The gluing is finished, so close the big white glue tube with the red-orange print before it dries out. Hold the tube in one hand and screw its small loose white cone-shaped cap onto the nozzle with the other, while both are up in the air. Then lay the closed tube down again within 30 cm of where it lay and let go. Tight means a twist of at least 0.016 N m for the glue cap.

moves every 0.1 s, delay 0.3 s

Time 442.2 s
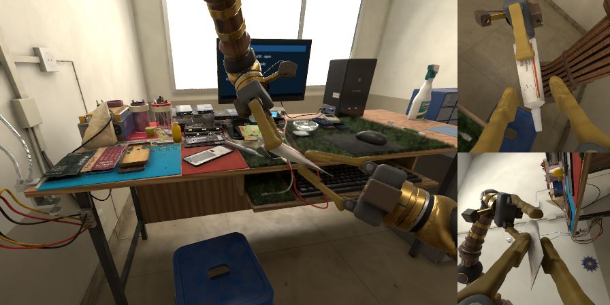C523 R534541335424482562457586472010e593502242 L525538342526573437453452426046e486455314

L499499496502502503481
hold
hold
hold
hold
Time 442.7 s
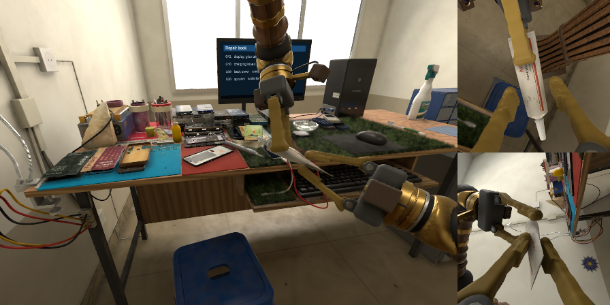C523 R534541335424482562457586472010e593502242 L527539340504583444453452426044e495455307

L499499497500500500496
hold
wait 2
R499499498500500500525
hold
hold
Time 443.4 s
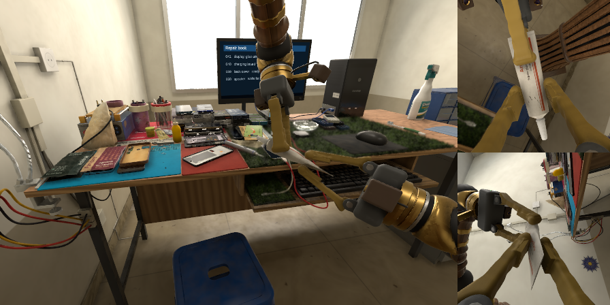C523 R534541335424481562457586472010e593502242 L527539340503583444453452426030e495455307

hold
L498498497500500499500
hold
R502500495 L497498498
R508502490 L494498500
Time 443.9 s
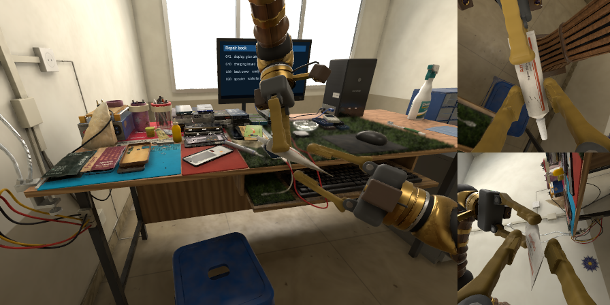C523 R534541335424481562457586472035e592502242 L527539340503583444453452426030e495455307

R518505483 L489498506501499499500
R527507476 L483499515503496499500
R531508473e510503488 L477503527507492497500
R530508473e508503490 L472509539511486494500
R526507476 L468516550516481491500
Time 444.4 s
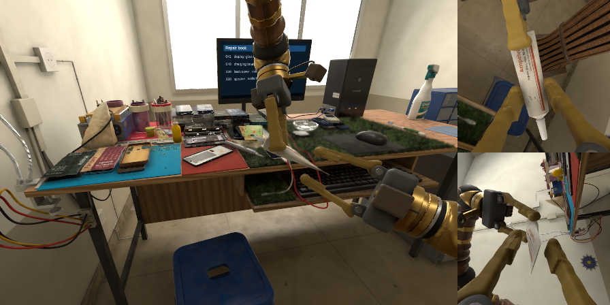C523 R538542332424482562457586472035e594502241 L525539342504583445453453425030e494455308

R521505480 L465521559519476489500
R518505482 L464523564520473487500
R517505484 L463524566520472486500
R516504485 L464525564519473486500
R515504486 L467528558517475486500e459534527
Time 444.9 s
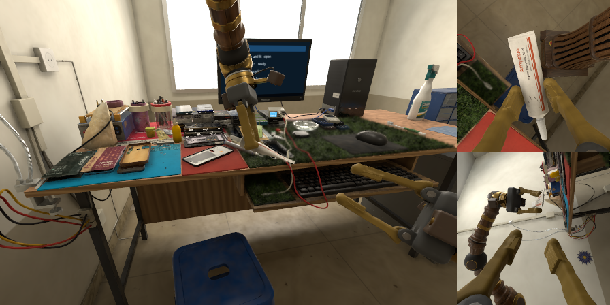C523 R549546323424482562457586472035e601501234 L514545361523590463469471410030e485454314

R511503488 L473531546514480488500
R507501491 L480534531510486491500
R504500494 L488533517506491495500
L494528507
L497521501502498499500
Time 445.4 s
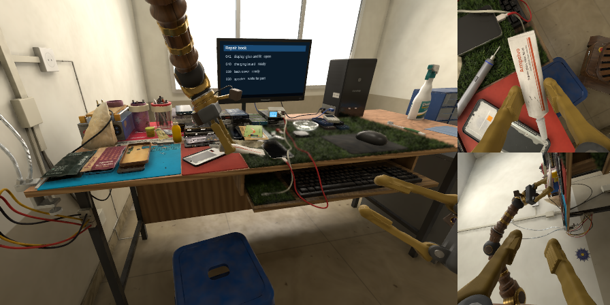C523 R555547318424482562457586472035e604501230 L502556384547588495498495400030e469458324

L498513498
L498507497
L499503497
hold
hold
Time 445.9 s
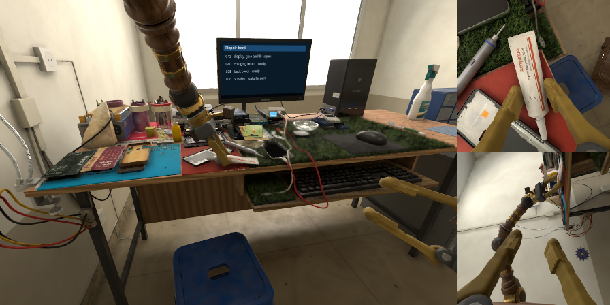C523 R556548317424481562457586472035e605501229 L500566388550587501503499400030e465467327

hold
L499500498500500500516
hold
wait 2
L497496498
L495489498
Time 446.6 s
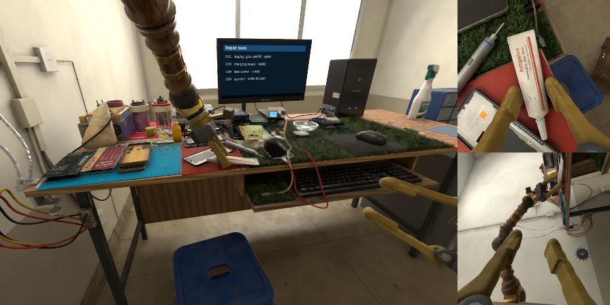C523 R556548317424481562457586472035e604501230 L500567388550587501503499400043e465468327

L491476498
L486462497
L482452497
L480446497
L481450498
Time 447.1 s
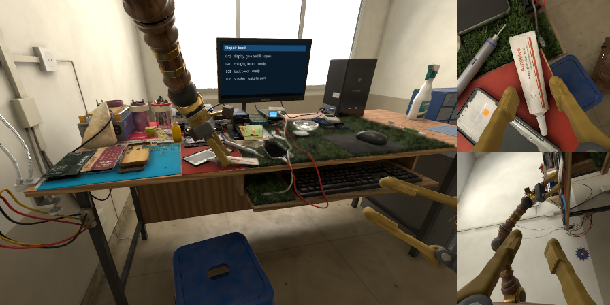C523 R556548317424481562457586472035e604501229 L499564388550587501503499400047e464465327

L485459498
L489472498
L494484498
hold
hold
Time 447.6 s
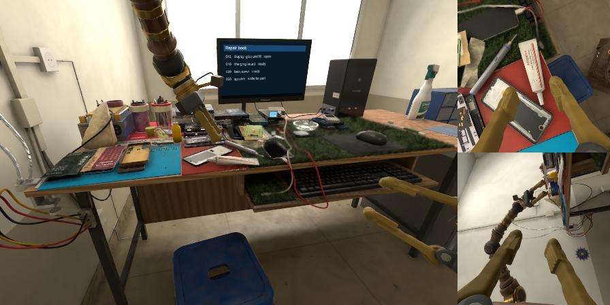C523 R556548317424481562457586472035e604501230 L492545388550587501503500400047e461450324

hold
hold
hold
hold
hold
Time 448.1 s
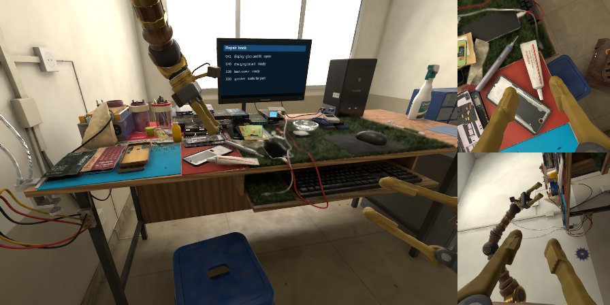C523 R556548317424481562457586472035e604501229 L491542388550587501503499400047e461448323

hold
hold
hold
hold
hold
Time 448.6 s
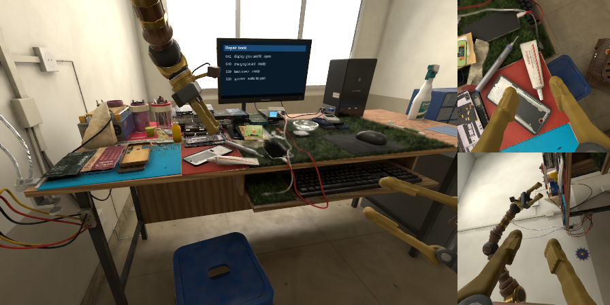C523 R556548317424481562457586472035e604501229 L491542388550587501503499400047e461448323

done
